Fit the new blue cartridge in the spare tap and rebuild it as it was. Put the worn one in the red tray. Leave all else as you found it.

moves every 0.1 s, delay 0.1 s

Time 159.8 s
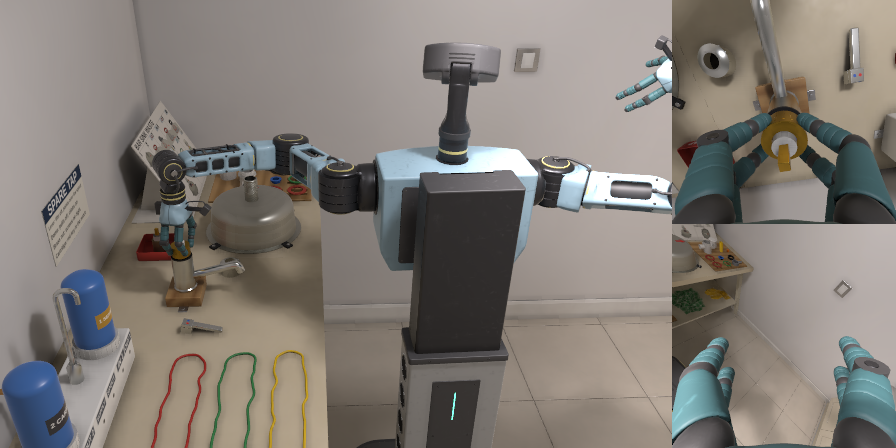C530 R681613622466553577569458559112t519434631i519566631m481566631r481434631e681648542 L400708593500600500474500404025t520520629i519480630m481479630r481522630e470658623

L500499499500532500500
hold
Lt498490497i501520492m501522491r501478491
Li501519493m501521492r501478492
Lt499491497i501519493m501521492r501478491
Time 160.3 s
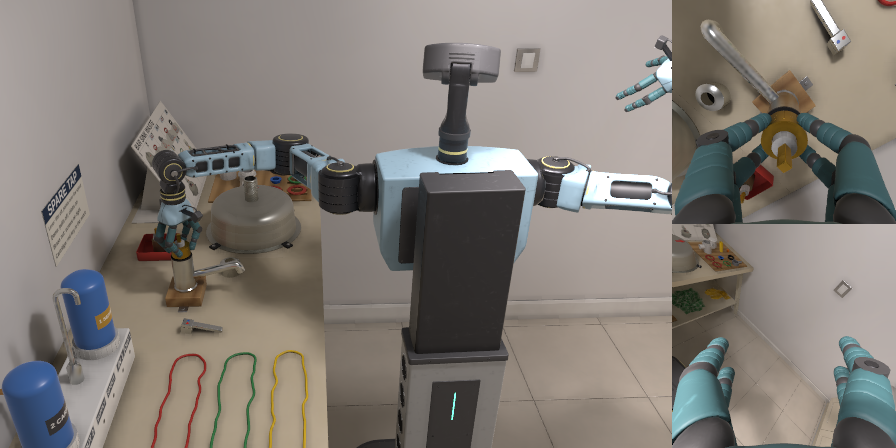C530 R681613622466553577569458559112t519434631i519566631m481566631r481434631e681648542 L400708593500600500440500420025t519521630i519479630m481478630r481522630e470658623

L500499499500499500500t499492498i501514495m501516495r501483494
L499499499500497500500t500497499i500505498m500506498r500494498
L499499499500494500500t500501500i500499500m500499500r500501500
L499499499500489500500t500503500i500497500m500497500r500503500
L500500499500481500500t500505500i500495500m500496500r500505500
L500500499500464500500t500507500i500493500m500494500r500506500
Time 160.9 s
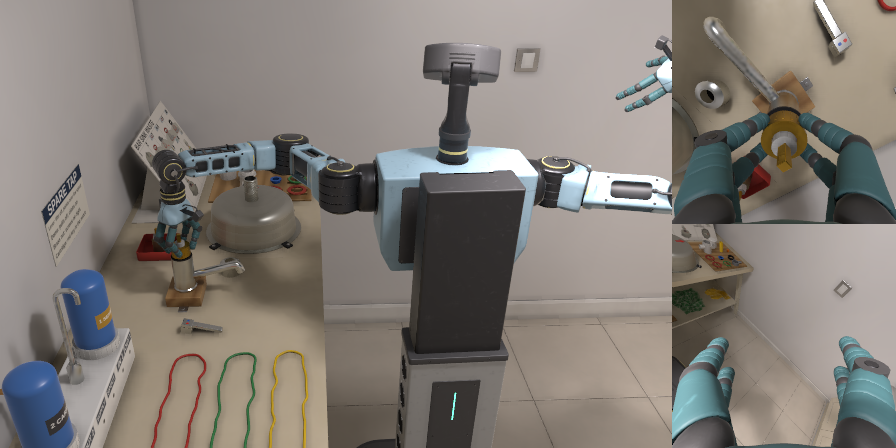C530 R681613622466553577569458559112t519434631i519566631m481566631r481434631e681648542 L400708593500600500444500417030t519523630i519477630m481476631r481524631e470658623

L500500499500446500500t499506500i500492500r500506500
L500500499500432500500t499503501i500495501r500503500
L500500499500426500500i500498501
L500500499500423500500e499494500
L500500499501422500500i500501500
